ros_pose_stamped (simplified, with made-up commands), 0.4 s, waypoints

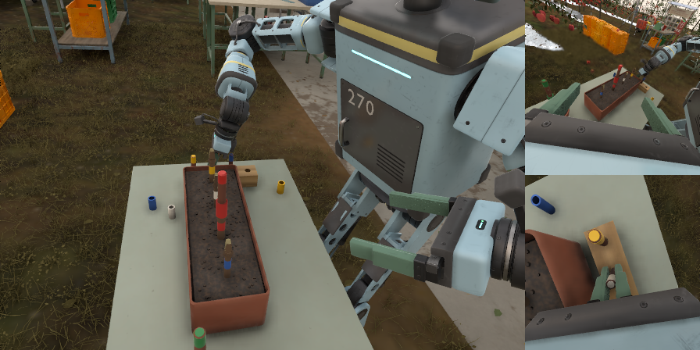R 376 -346 78, 29 -13 -95, -40 -92 0, 11. L 397 305 419, 36 -87 -35, -92 -38 1, 110. Base. Camera 701 493 706, -43 -69 -59, -88 47 9
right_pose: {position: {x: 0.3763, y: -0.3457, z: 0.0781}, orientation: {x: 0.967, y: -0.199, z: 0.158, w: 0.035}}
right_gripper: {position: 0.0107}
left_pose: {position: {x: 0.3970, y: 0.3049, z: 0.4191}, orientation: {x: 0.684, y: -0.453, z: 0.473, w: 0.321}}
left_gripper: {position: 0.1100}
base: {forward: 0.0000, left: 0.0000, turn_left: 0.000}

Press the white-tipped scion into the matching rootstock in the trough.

right_pose: {position: {x: 0.3794, y: -0.3369, z: 0.2243}, orientation: {x: 0.967, y: -0.199, z: 0.158, w: 0.034}}
right_gripper: {position: 0.0000}
left_pose: {position: {x: 0.3970, y: 0.3049, z: 0.4194}, orientation: {x: 0.684, y: -0.453, z: 0.473, w: 0.321}}
base: {forward: 0.0001, left: 0.0000, turn_left: 0.000}
